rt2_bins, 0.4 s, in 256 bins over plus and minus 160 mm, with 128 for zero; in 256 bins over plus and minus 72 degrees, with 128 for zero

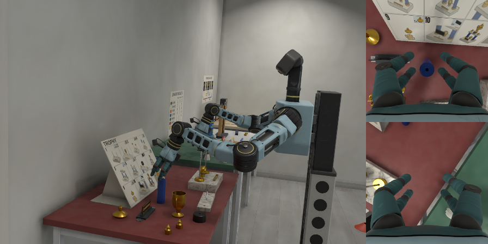R 560 -232 163, 37 20 -91, 54 -84 3, 60, tips 19 -38 131, 19 38 131, -19 38 131, -19 -39 131. L 588 330 130, 41 0 -91, 1 -100 0, 49, tips 19 32 131, 19 -32 131, -19 -32 131, -19 32 131. Base. Camera 120 1843 587, 24 -96 -14, -97 -25 6

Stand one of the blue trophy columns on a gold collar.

0 128 128 128 128 128 128 118 128 128 128 128 128 128 128 128 128 128 128 128 128 128 114 128 128 128 143 128 128 128 128 128 128 128 128 128 128 128 128 128 128 128
